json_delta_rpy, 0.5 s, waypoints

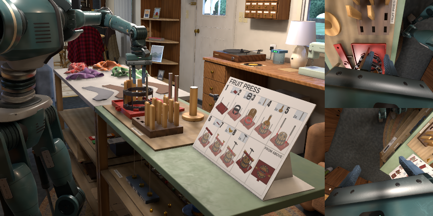R 381 -250 520, 0 0 -100, 0 100 0, 110. L 323 366 195, 0 1 -100, -89 -46 0, 30. Base. Camera 797 -1127 519, -23 93 -28, 97 24 1

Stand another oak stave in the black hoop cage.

{"right": {"position": {"x": -0.1, "y": 0.2, "z": 0.5}, "rotation": {"roll": 0.1, "pitch": 0.0, "yaw": 0.0}}, "left": {"position": {"x": 88.4, "y": -65.7, "z": -30.0}, "rotation": {"roll": -0.3, "pitch": -0.1, "yaw": 11.1}}, "base": {"forward": 0.1, "left": -0.1, "turn_left": 0.0}}
